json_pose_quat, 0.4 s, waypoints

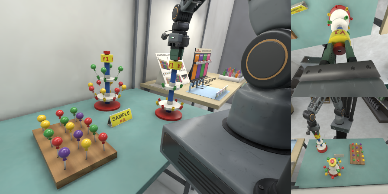R 512 -107 310, 0 0 -100, 31 -95 0, 31. Base. Camera -72 400 365, 81 -49 -34, -49 -87 7
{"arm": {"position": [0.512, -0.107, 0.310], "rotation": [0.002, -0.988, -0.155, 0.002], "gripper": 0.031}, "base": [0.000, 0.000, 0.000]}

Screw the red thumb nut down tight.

{"arm": {"rotation": [0.001, -1.000, -0.011, -0.005], "gripper": 0.000}, "base": [0.001, 0.000, 0.000]}
